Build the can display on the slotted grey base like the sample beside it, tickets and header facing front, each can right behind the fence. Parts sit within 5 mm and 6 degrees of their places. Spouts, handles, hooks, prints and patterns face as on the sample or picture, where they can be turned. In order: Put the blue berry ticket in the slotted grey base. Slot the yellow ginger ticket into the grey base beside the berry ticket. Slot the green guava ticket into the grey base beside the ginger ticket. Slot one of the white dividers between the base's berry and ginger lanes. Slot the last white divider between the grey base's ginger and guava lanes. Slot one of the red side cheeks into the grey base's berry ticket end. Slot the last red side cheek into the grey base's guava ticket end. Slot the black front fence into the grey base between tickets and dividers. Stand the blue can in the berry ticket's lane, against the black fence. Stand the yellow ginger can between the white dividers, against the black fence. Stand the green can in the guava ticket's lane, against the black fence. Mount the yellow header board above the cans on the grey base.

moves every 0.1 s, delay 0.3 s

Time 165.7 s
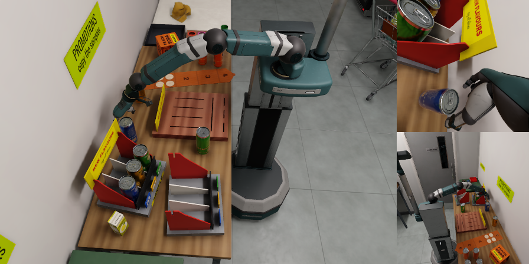C551 R409754476490593534422514438054t515500624i515594625m506543574e513662493

R500504501504493505500
R501506501507489507500
R502508502508487508500
R501508501508488508500
R501508501506491506500
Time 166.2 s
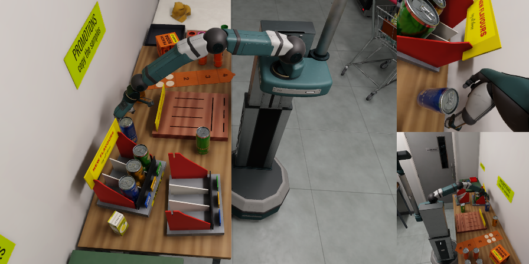C551 R409755477483591537426513434054t515500624i515594625m506543574e513661493

R501514500503495503500
R500521500
R500522500
R500517500500500500500
R500509500
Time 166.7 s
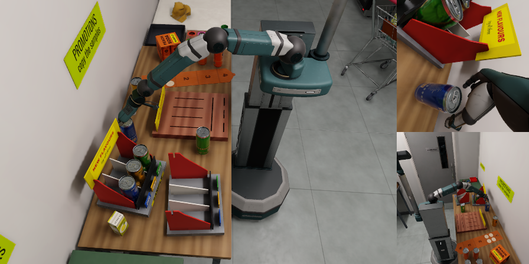C551 R409760477468585542436514425054t515500624i515594625m506543574e514660492

R500503500
hold
Rt500506500i500494500
hold
Ri500494500
Rt500505500i500494500
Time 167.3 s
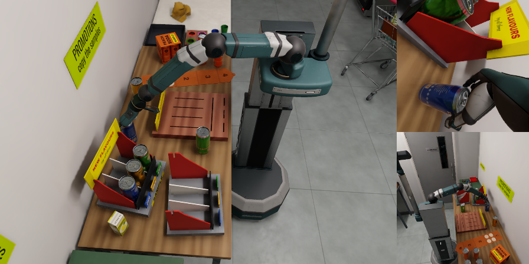C551 R408766477468585542436514425054t515500624i515594625m506543574e512666492

Rt500505500i500494500
Rt500501500i500499500
Rt500507500i500493500m500500499
Rt500513500i501487500m500500497
Rt500518499i501482499
Rm500500497
Rt501518499i502482499m500500497
Rm500500497
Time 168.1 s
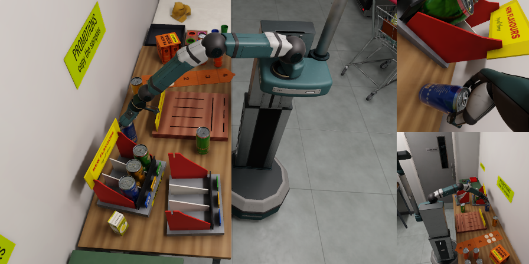C551 R408766477468585542436514425042t515507624i515585625m506543572e512666492

Rm500500497
hold
R501503500m501500497
R501506500
R500506501498503498500m500500497
R500506501496507495500
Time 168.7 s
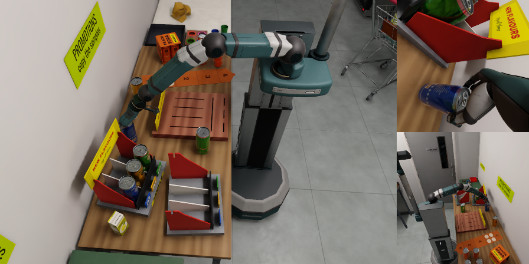C551 R408766477468585542436514425042t516507624i515584626m506543567e512666492

R499506502493511492500
R498506503491514490500m500501499
R498506503490518490500
R498506503489520490500
R498506504488522490500t506518499i501483498m500501499
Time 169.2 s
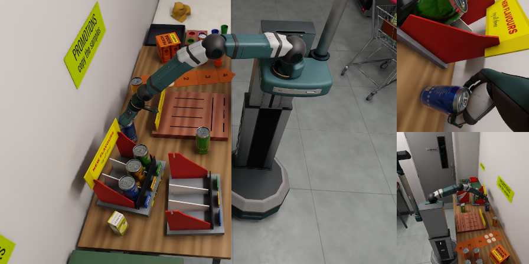C551 R409767477478590539429513431042t513507624i515584626m506544564e512669492

R498506505488523491500
R498507505488523493500
R499507505488523494500t508518499
R500507505488524495500
R501507505487524496500
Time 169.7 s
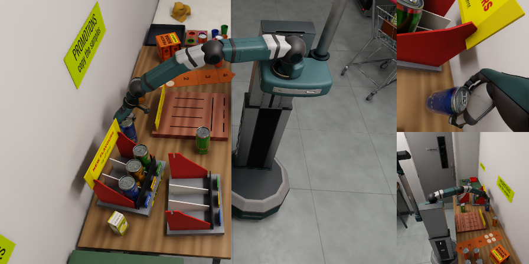C551 R408766477501597524412513454043t511507624i516584625m506545563e511676494

R501507504487524497500
R501507504487524498500
R501507504487524499500
R502507504487524500500
R502507504486524501500
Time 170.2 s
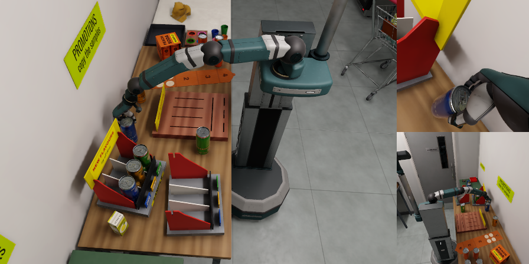C551 R408767478513599497401513493043t513507624i516584625m506545563e510677496

R502507504486523502500
R503506503488520502500t506519499i500485499
R503506503490516502500
R502506502492512502500
R502506501494508501500t503515499i500488499
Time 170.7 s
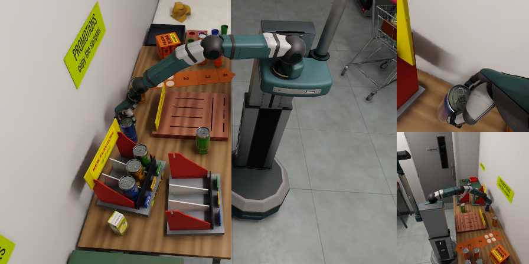C551 R408767479505596472404513527043t515506624i516583625m506545562e511671497

R502505500497505500500t500505500i500496500
Rt498499500i500501500
R501502499t498497500i500503500
R501500499t498496500i500506500
R500497499t497493500i500510500m500499505
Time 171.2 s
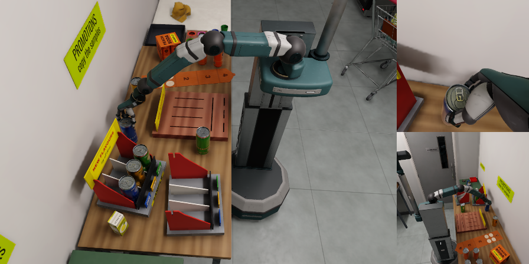C551 R408767479495592461410513542045t518505624i516584625m506545562e511667498

R500495499500500500500t498496500i500507500
R499496499502497499500t499499500m500499509
R499499499505493498500m500499507
R498500497508487497500
R498499496511483497500t500501500m500500503
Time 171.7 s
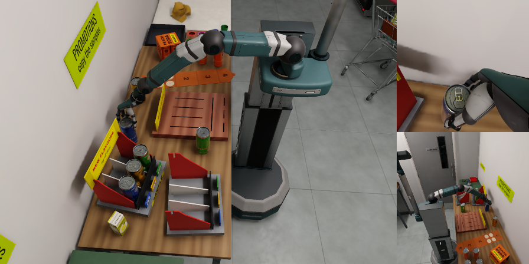C551 R408766479496592461410514542056t516498624i516594625m506544567e511667498

R498499496512480497500
R499499497513479497500
R499499497513478498500
R500500497512478499500
R500500497512478500500
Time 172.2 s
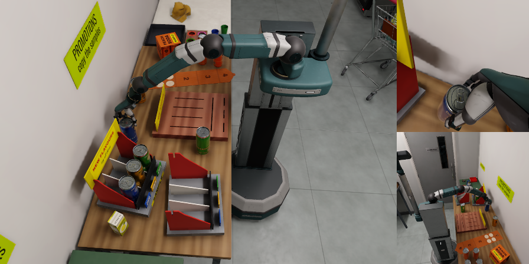C551 R408766478508597476403513522054t515500624i516594625m506543574e511672497

R500499497512477502500
R501500497512477502500
R501500497512477503500
R501500497512477504500
R501500497512478505500
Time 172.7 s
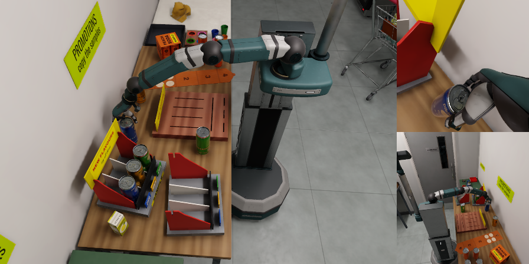C551 R408766478513599503402514486054t515500624i516594625m506544574e510677495

R503501498512478506500
R503501498512479507500
R503500498512479508500
R503501499511480509500
R503501499510483509500
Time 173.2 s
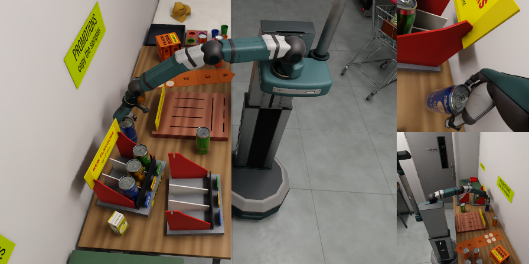C551 R408766478500596527414514451054t515500624i516594625m506544574e511675494

R503500499508486508500
R503500499506490507500
R501500499504494505500
R501501500502497502500
hold
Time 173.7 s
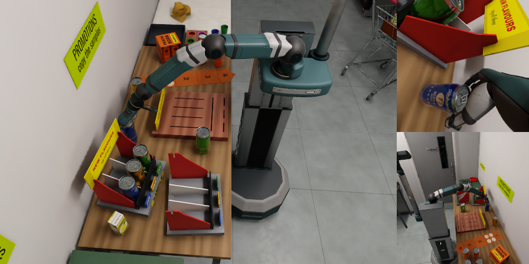C551 R409766477473587541433514427054t515500624i516594625m506544574e512666492

hold
hold
R502500498500499500500
R503501496t500505500i500494500
hold
R501500499t499505500i499494500
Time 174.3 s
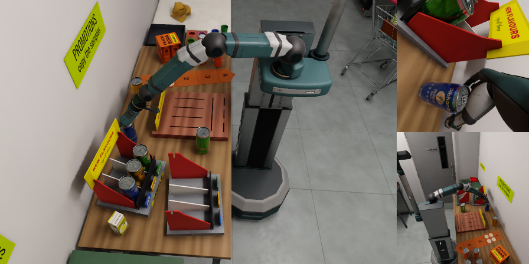C551 R409766477468585542436514425054t515500624i516594625m506544574e513665492

Rt499505500i499494500
Rt500505500i500498500
Rt500504500
Ri500494500
Rt501512500i501484500m500500497
Rt501521498i501475498
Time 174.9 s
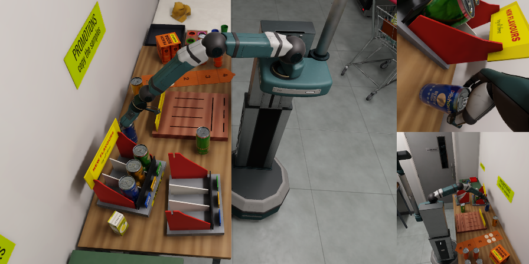C551 R409766476468585542436514424044t515507624i515588625m506544574e513665491

Rt501523497i502474497m500500497
Rt501524497m500500497
Ri502474497m500500497
Rm500500497
Rm500500497
hold
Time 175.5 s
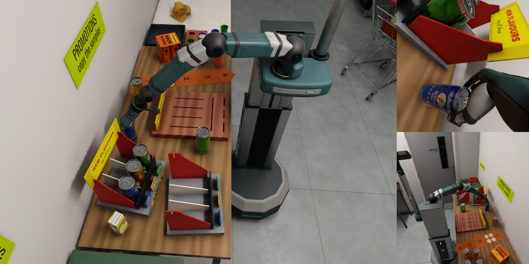C551 R409766476468585542436514424041t515509624i515586625m506544569e513665491

R500499501i503474497m500500497
R500493501
R500486501m500500497
R500477500
R501471500
R505470499t498524497m500501499
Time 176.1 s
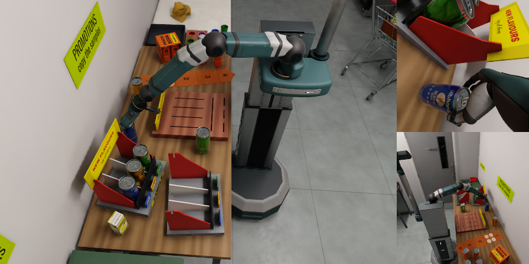C551 R410766476469585542436514424041t517509624i516585626m506544565e513664491

R510475498500499500500
R522478495500498500500
R534479493500498500500
R545477491500497500500
R552476490500496500500
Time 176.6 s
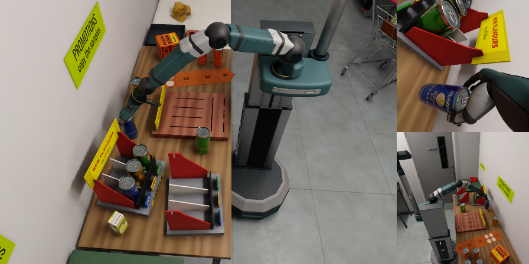C551 R412754476468585542437514424041t516509625i516585626m506545563e516655492

R555476489500496500500
R556477489500496499500
R556478489500496499500
R556479489500495499500
R555479487500494499500
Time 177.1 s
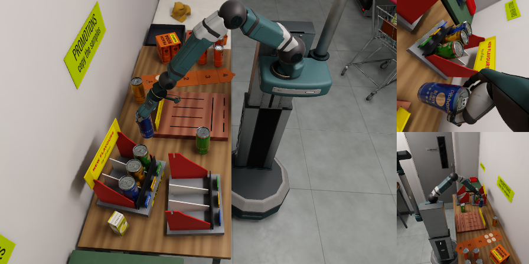C551 R436743470464585540442513420041t516509625i516585626m506545563e528633490

R555478486500494499500
R553477483500493499500
R552477478500492500500
R549477473500490500500
R546476469500489499500
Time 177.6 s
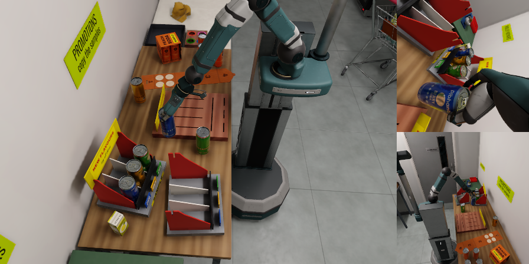C551 R464733464461585536450513415041t516509625i516585626m506545563e545615489

R541475464500488499500
R537475459500488499500
R532475454500487499500
R528475451500487499500
R522476448500488500500
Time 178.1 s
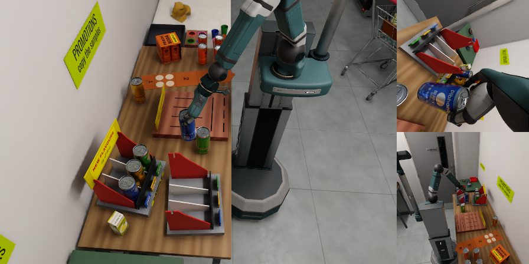C551 R489721446454585528468514406041t516509625i516585626m506545563e567603490

R518476445499488500500
R513477443500489500500
R509478442500490500500
R506479442500491500500
R505479441499492500500
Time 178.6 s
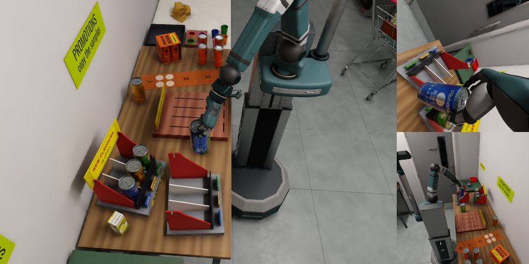C551 R499710420450585518489514402041t516509625i516585626m506545563e574602486

R505481442499492500500
R505482442499493500500
R505485443500493500500
R505488444500493500500
R505496451499494501500
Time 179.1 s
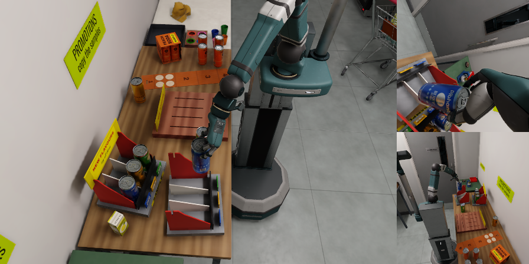C551 R500702394448585511502514401041t516509625i516585626m506545563e571606478

R504503460499496501500
R503515476
R502525489499499500500
R502536498
R501540501
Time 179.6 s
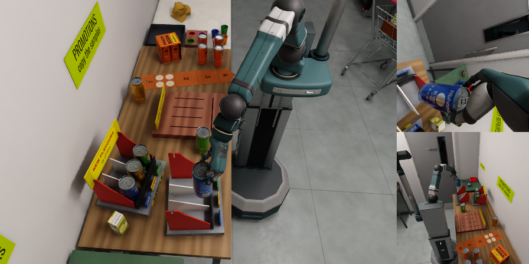C551 R501700369448585506512514402041t516509625i516585626m506545563e567615463

R501536501
R501527501
R501516501
R501508501
R501502501
